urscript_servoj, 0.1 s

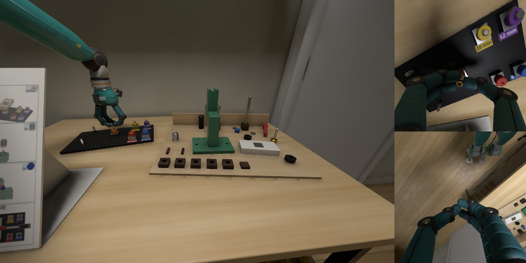R joints 98 91 -54 126 118 -102 -28, 332 -272 336, 0 1 -100, 0 100 1, 0, tips 0 -7 145, 12 3 146, -12 3 146. L joints 73 99 -96 81 -68 56 -76, 369 618 53, 0 0 -100, 40 -92 0, 5, tips 0 12 129, 12 -6 129, -12 -13 131. Torso joints 466. Base. Head 37 26. Camera 181 55 267, 72 54 -44, 60 -80 0
servoj([1.7115, 1.5964, -0.9368, 2.1929, 2.0657, -1.7737, -0.4867]) # right
rq_move(255) # right
set_thumb([0.000, -0.007, 0.145]) # right
set_index([0.012, 0.003, 0.146]) # right
set_middle([-0.012, 0.003, 0.146]) # right
servoj([1.2699, 1.7316, -1.6768, 1.4071, -1.1856, 0.9787, -1.3296]) # left
rq_move(246) # left
set_thumb([0.000, 0.012, 0.129]) # left
set_index([0.012, -0.006, 0.129]) # left
set_middle([-0.012, -0.013, 0.131]) # left
set_torso([0.466])
set_base([0.000, 0.000, 0.0000])
set_head([0.6444, 0.4543])

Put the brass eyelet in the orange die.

set_thumb([0.000, -0.006, 0.145]) # right
set_index([0.012, 0.002, 0.146]) # right
set_middle([-0.012, 0.002, 0.146]) # right
servoj([1.2761, 1.7310, -1.6827, 1.4367, -1.2439, 0.9656, -1.2731]) # left
rq_move(255) # left
set_thumb([0.000, 0.010, 0.128]) # left
set_middle([-0.012, -0.008, 0.129]) # left
set_base([0.000, 0.000, 0.0004])
